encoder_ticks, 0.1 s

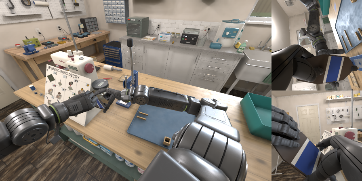R joints -7 66 0 129 63 -21 53, 479 -213 1116, 32 78 -54, 92 -12 38, 81, tips 12 -10 103, 20 88 105, 6 88 106, -9 34 54, -18 33 49. L joints 88 22 -92 107 76 -12 -50, 461 -176 1167, 61 -64 -46, 62 75 -22, 0, tips 15 -37 103, 18 -47 106, 3 -43 104, -11 -38 101, -23 -42 92. Torso joints 801. Base. Head -47 39. Camera 112 -65 1482, 53 -57 -63, -73 -68 0
1963,2797,2051,3515,2765,1813,2654,81,12,-10,103,20,88,105,6,88,106,-9,34,54,-18,33,49,3054,2296,1001,3270,2908,1913,1484,0,15,-37,103,18,-47,106,3,-43,104,-11,-38,101,-23,-42,92,801,0,0,2048,1512,2492

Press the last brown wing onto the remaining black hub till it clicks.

1809,2890,2192,3515,2889,1890,2601,81,13,-10,104,20,88,105,6,88,105,-9,34,55,-18,33,50,3053,2296,1003,3271,2904,1912,1486,0,19,-79,68,15,-12,82,5,-29,96,-10,-36,100,-23,-42,92,801,0,0,2048,1512,2492
